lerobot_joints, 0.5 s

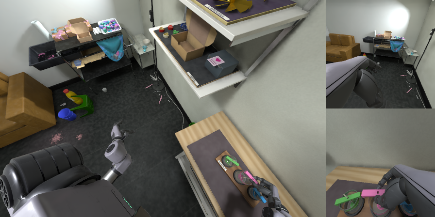R joints -6 36 97 44 -47 47, 488 -411 151, 20 58 -79, 84 -51 -16, 3, tips 15 33 124, 21 58 125, 5 45 63, -12 43 55, -28 40 51. L joints -49 -7 131 -53 -56 123, 229 364 217, 62 7 -78, 11 -99 -1, 96, tips 15 12 123, 26 -105 124, 5 -106 125, -16 -106 122, -40 -102 103. Torso joints 748. Base. Camera 209 41 903, 36 30 -89, 64 -77 0
{"right_j1.pos": -6.3, "right_j2.pos": 35.6, "right_j3.pos": 97.1, "right_j4.pos": 43.9, "right_j5.pos": -46.8, "right_j6.pos": 47.3, "right_grip.pos": 3, "right_thumb_x.pos": 14.6, "right_thumb_y.pos": 33.1, "right_thumb_z.pos": 123.8, "right_index_x.pos": 21.4, "right_index_y.pos": 58.2, "right_index_z.pos": 125.1, "right_middle_x.pos": 5.0, "right_middle_y.pos": 44.6, "right_middle_z.pos": 63.0, "right_ring_x.pos": -11.8, "right_ring_y.pos": 43.1, "right_ring_z.pos": 55.4, "right_little_x.pos": -27.7, "right_little_y.pos": 39.9, "right_little_z.pos": 50.9, "left_j1.pos": -48.5, "left_j2.pos": -7.2, "left_j3.pos": 131.3, "left_j4.pos": -53.1, "left_j5.pos": -56.0, "left_j6.pos": 122.9, "left_grip.pos": 100, "left_thumb_x.pos": 15.0, "left_thumb_y.pos": 12.0, "left_thumb_z.pos": 123.1, "left_index_x.pos": 25.9, "left_index_y.pos": -105.4, "left_index_z.pos": 124.4, "left_middle_x.pos": 5.0, "left_middle_y.pos": -106.2, "left_middle_z.pos": 125.3, "left_ring_x.pos": -16.1, "left_ring_y.pos": -106.4, "left_ring_z.pos": 121.7, "left_little_x.pos": -39.7, "left_little_y.pos": -102.0, "left_little_z.pos": 103.2, "t1.pos": 748.0, "forward.pos": 0.0, "left.pos": 0.0, "turn_left.pos": 0.0}

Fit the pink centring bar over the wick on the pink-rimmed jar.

{"right_j1.pos": -5.2, "right_j2.pos": 33.1, "right_j3.pos": 93.3, "right_j4.pos": 43.7, "right_j5.pos": -45.2, "right_j6.pos": 44.0, "right_grip.pos": 0, "right_thumb_x.pos": 18.3, "right_thumb_y.pos": 48.2, "right_thumb_z.pos": 118.7, "right_index_x.pos": 20.4, "right_index_y.pos": 43.3, "right_index_z.pos": 119.1, "right_middle_x.pos": 5.0, "right_middle_y.pos": 44.6, "right_middle_z.pos": 62.9, "right_ring_x.pos": -11.6, "right_ring_y.pos": 42.2, "right_ring_z.pos": 56.0, "right_little_x.pos": -27.2, "right_little_y.pos": 39.1, "right_little_z.pos": 51.6, "left_j1.pos": -48.5, "left_j2.pos": -7.2, "left_j3.pos": 131.3, "left_j4.pos": -53.1, "left_j5.pos": -56.0, "left_j6.pos": 122.9, "left_grip.pos": 100, "left_thumb_x.pos": 15.0, "left_thumb_y.pos": 11.9, "left_thumb_z.pos": 123.1, "left_index_x.pos": 25.9, "left_index_y.pos": -105.4, "left_index_z.pos": 124.4, "left_middle_x.pos": 5.0, "left_middle_y.pos": -106.2, "left_middle_z.pos": 125.3, "left_ring_x.pos": -16.1, "left_ring_y.pos": -106.4, "left_ring_z.pos": 121.7, "left_little_x.pos": -39.7, "left_little_y.pos": -102.0, "left_little_z.pos": 103.2, "t1.pos": 748.0, "forward.pos": -0.1, "left.pos": 0.0, "turn_left.pos": 0.0}
